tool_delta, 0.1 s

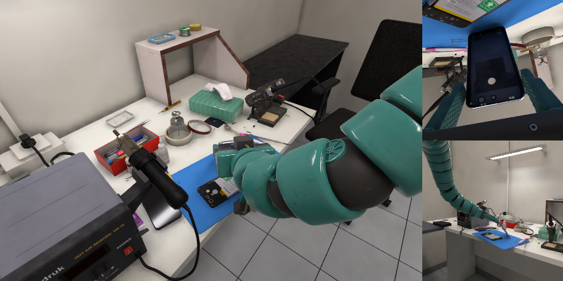R 46 361 411, -13 44 89, -99 0 -14, 75. Camera 472, -1 64 77, 100 2 0

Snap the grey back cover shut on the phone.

R505503497503513502497
